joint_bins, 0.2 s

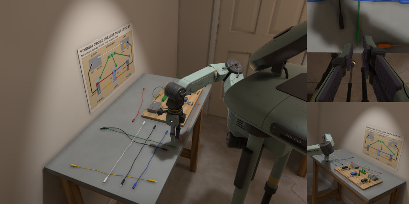R joints 46 109 -69 138 -62 89 64, 481 141 71, 0 0 -100, 52 -86 0, 17. Torso joints 618. Base. Camera -180 715 823, 69 -48 -54, -58 -81 -2

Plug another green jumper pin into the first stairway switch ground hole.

123 125 113 128 115 121 129 36 128 128 128 128
